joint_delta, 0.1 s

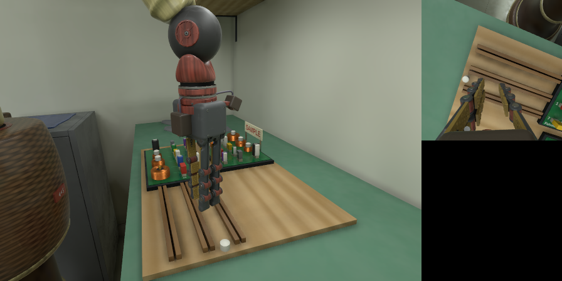R joints 23 23 34 88 1 36 127, 558 -218 92, -1 2 -100, -49 87 2, 30. Torso joints 263. Camera 511 -604 325, 16 94 -31, 98 -18 -4

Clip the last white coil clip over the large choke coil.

R531550482443488520619500
